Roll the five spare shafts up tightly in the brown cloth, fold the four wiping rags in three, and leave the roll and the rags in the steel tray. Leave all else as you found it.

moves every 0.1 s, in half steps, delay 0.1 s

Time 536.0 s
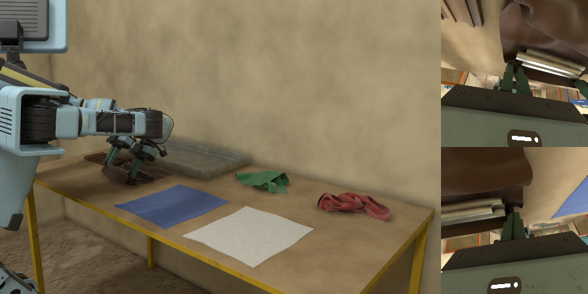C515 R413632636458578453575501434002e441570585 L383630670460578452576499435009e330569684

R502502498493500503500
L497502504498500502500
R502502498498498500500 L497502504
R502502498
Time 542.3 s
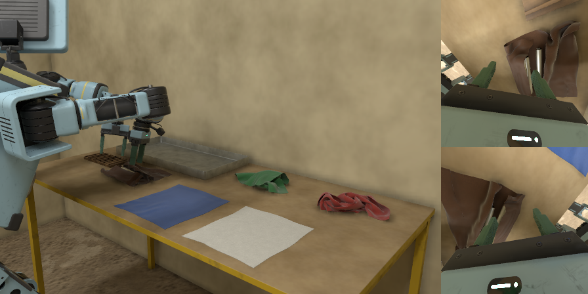C515 R416621643483597484484481403075e447551578 L386621671487597480593519530075e319550690

R488504502508532487500 L502504486515468496500
R488504502508532489504e501482496 L502504484515468496505
R488504500508532489500 L502502484513468496500
R488504500506532487504 L500502486513468496504
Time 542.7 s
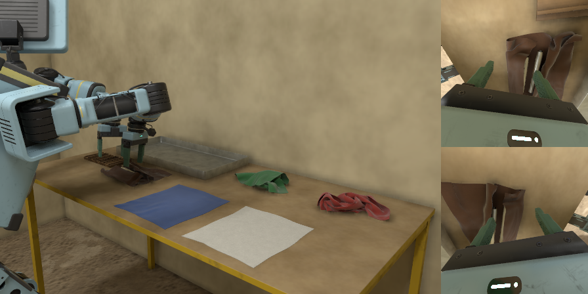C515 R414622643489599493459489409084e447548577 L386622667494599488584511554084e318547691

R488502502506530487500 L500504486513470496500
R490502503506528489500 L500504486513472496500e507480493
R492502501505524491500 L499504490511476496500e507480493
R494502499503518492500 L501502492507482497500
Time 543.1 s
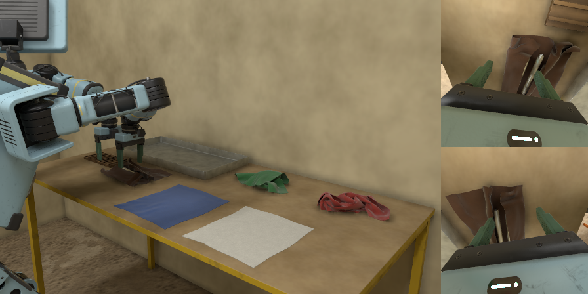C515 R411622643497600499440497420088e447545577 L386622665499600497570503571088e318543690

R496502499 L499500496504490499500
R498500502500502498503
L500500500
hold
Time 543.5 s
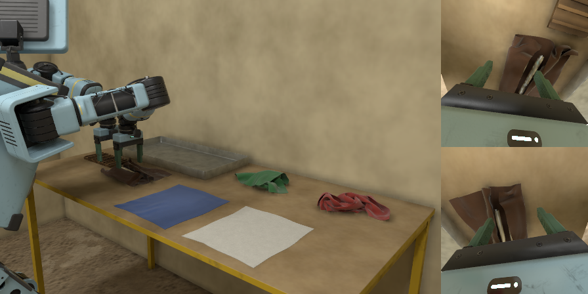C515 R410623643500600500435500424091e446544578 L386623664500600500565500576088e318541689

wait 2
R502502500 L502502502500500500503
R504504503500500500503 L504506503500500500507
R505510507 L507510505
R505514509500500500504 L509512507500500500504
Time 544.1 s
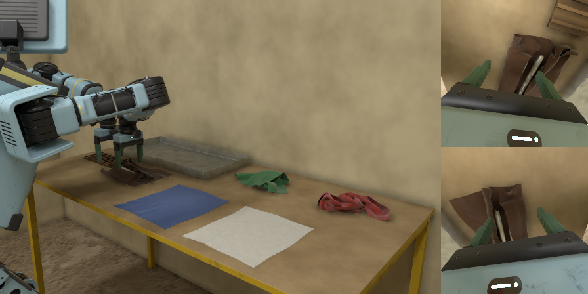C515 R411623643500600500435500424093e446544578 L387623664500600500565500576095e319542689

R506514511 L511514508
R506514513500500500503e495506509 L513516508500500500504
R506516511e495506509 L513516508
R506516511e497508506 L511516508500500500503
